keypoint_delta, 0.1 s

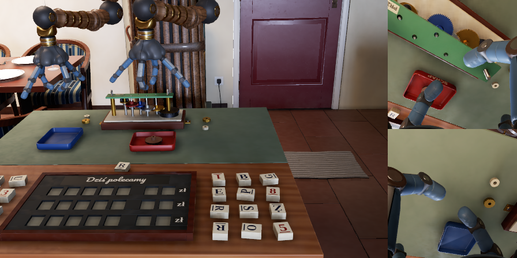R -559 458 1590, 0 100 0, 84 0 -54, 33, tips 0 -26 163, 143 0 160, 0 26 163, -146 0 158. L -178 426 1495, -1 100 2, 25 -2 97, 49, tips 0 35 164, 146 0 157, 0 -34 163, -146 0 158. Base. Camera 1337, -1 37 93, 100 3 0

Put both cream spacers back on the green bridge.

R500500500497500502504500498t500500500i503500497m500500500 L537502488514500500490499499t500501501i500500500m500500500r501500500 B500500500
